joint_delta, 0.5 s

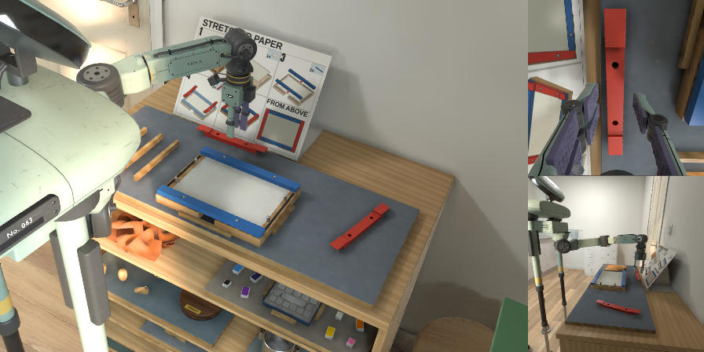R joints -43 96 84 76 -95 -97 51, 829 56 75, 0 -1 -100, -99 -11 1, 40. Torso joints 618. Base. Camera -294 -657 981, 69 37 -63, 53 -84 8

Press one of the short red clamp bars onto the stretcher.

R497486508509516514493500 B500500500
